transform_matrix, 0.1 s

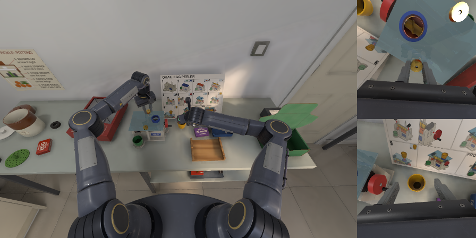R 595 -31 920, 60 22 -77, 34 -94 0, 82. L 637 189 938, -1 0 -100, -52 86 0, 26. Base. Camera 51 1 1559, 64 0 -77, 0 -100 0
right matrix: 0.723 0.339 0.602 0.595 0.258 -0.941 0.220 -0.031 0.641 -0.004 -0.768 0.920; gripper: 0.082
left matrix: -0.856 -0.518 -0.005 0.637 -0.518 0.856 -0.001 0.189 0.005 0.002 -1.000 0.938; gripper: 0.026
base: 0.000 0.000 0.000

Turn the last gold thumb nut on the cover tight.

left matrix: -0.914 -0.405 -0.007 0.638 -0.405 0.914 0.000 0.188 0.006 0.002 -1.000 0.938; gripper: 0.000
